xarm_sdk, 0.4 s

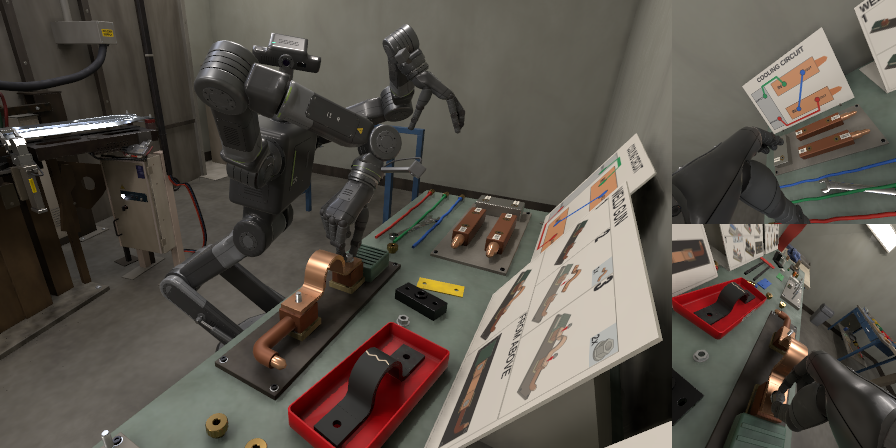R 378 -447 80, 0 0 -100, -44 -90 0, 4, tips 16 33 124, 16 60 125, 6 45 62, -10 43 56, -22 42 51. L 502 -45 267, 0 0 -100, -100 0 0, 96, tips 15 12 123, 21 -106 124, 4 -106 125, -13 -107 122, -28 -104 102. Base. Camera 538 -1095 437, -25 88 -40, 96 28 1
right.set_servo_cartesian([377.6, -446.6, 80.5, 179.8, 0.2, -25.8])
right.set_gripper_position(40)
right.move_thumb(15.7, 33.1, 124.4)
right.move_index(15.6, 60.1, 125.1)
right.move_middle(6.3, 45.1, 62.3)
right.move_ring(-9.9, 42.7, 55.6)
right.move_little(-22.1, 41.8, 50.7)
left.set_servo_cartesian([502.1, -45.2, 266.5, 179.9, 0.2, -90.0])
left.set_gripper_position(850)
left.move_thumb(15.0, 12.0, 123.1)
left.move_index(21.1, -105.6, 124.2)
left.move_middle(4.0, -106.2, 125.3)
left.move_ring(-12.5, -106.9, 121.5)
left.move_little(-28.1, -104.4, 102.2)
base.move(0.0, 0.0, 0.0)

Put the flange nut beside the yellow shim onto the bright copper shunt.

right.set_servo_cartesian([377.3, -446.3, 81.0, 179.7, 0.1, -48.3])
right.set_gripper_position(54)
right.move_thumb(15.4, 31.8, 124.4)
right.move_index(15.6, 61.7, 125.2)
right.move_middle(6.2, 45.1, 62.2)
right.move_ring(-10.0, 42.1, 55.8)
right.move_little(-21.6, 41.4, 51.1)
left.set_servo_cartesian([501.6, -44.6, 266.8, 179.9, 0.1, -90.0])
base.move(-0.1, 0.2, 0.0)
